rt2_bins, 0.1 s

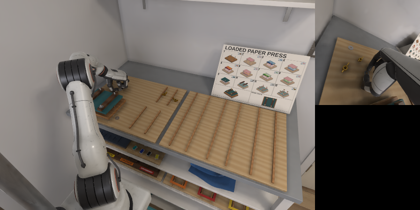R 674 369 10, 2 -1 -100, 87 -50 3, 5, tips 25 47 154, 25 85 156, 9 61 94, -14 58 84, -30 58 76. Base. Camera -103 -316 742, 66 36 -66, 44 -90 -5

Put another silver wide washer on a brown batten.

0 128 128 130 128 128 128 255 128 128 128 128 128 128 128 129 127 128 128 128 128 129 126 128 128 128
